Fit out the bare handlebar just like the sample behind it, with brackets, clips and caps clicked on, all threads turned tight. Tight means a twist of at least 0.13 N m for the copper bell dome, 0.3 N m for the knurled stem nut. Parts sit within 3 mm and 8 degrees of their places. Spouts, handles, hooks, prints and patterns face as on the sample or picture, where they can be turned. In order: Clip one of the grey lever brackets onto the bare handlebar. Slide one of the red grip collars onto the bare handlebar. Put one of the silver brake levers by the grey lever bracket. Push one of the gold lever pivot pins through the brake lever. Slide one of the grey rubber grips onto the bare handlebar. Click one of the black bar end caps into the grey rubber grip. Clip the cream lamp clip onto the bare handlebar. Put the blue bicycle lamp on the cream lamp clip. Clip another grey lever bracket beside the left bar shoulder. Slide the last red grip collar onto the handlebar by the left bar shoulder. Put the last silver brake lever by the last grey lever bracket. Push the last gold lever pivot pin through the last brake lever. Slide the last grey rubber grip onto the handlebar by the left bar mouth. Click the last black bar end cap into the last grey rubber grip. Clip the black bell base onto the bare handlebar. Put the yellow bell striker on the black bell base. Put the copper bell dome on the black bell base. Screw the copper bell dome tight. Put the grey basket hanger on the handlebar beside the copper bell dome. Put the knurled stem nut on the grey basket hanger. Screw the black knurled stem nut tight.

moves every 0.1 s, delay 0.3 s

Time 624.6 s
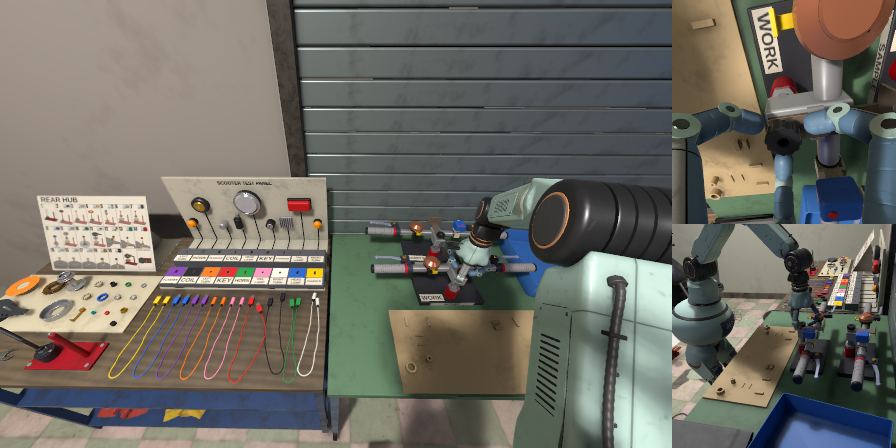C539 R601651371500600500555500583039t500472632i524514632m476514632e572543303

R500500500500448500500
R500500500500447500500
R500500500500448500500
R500500500500447500500
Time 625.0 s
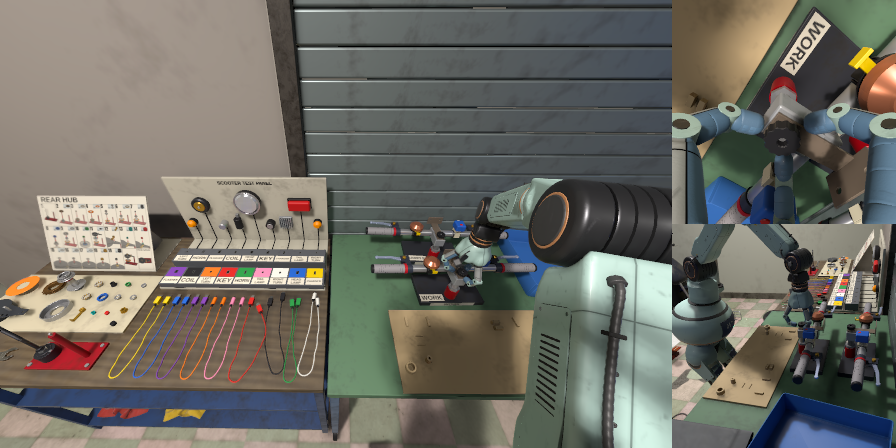C539 R601651371500600500481500598039t500472632i524514632m476514632e572543303

R500499500500448501500
R500500499500448501500
R500500499500449500500
R500500500500449500500
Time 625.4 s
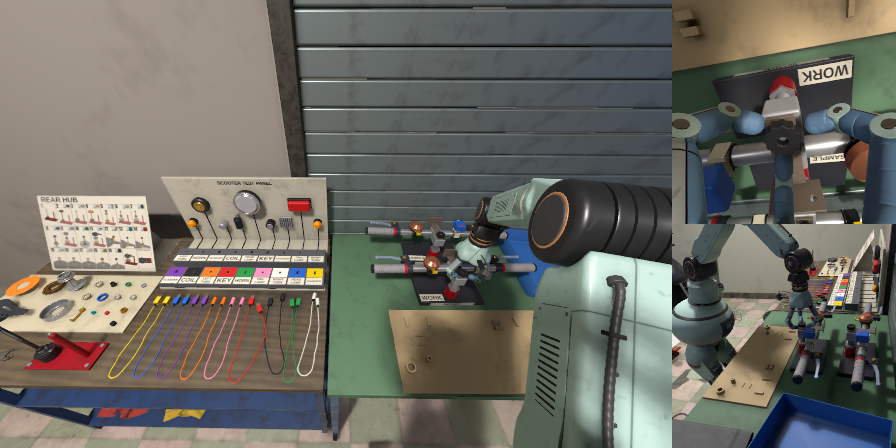C539 R601651371500600500417500555039t500472632i524514632m476514632e572542303

R500500500500448500500
R500500500500448500500
R500500500500448501500
R500500500500452501500
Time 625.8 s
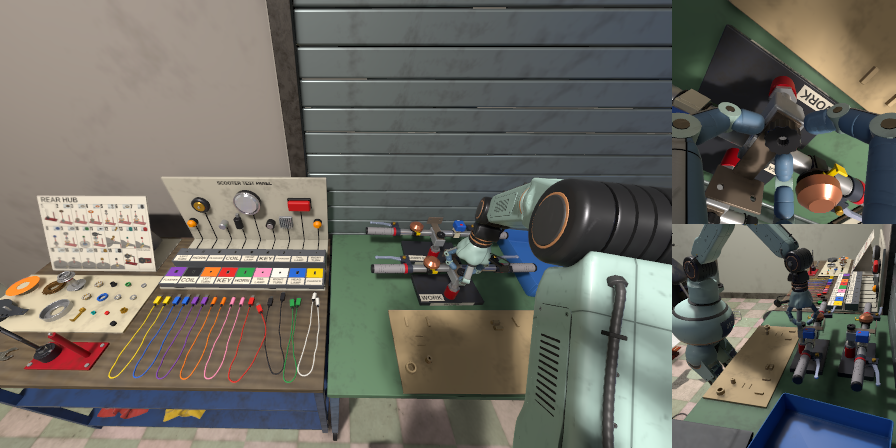C539 R601651371500600500402500481039t500472632i524514632m476514632e572542303

R500500500501470500500
R500500500501489500500
hold
hold
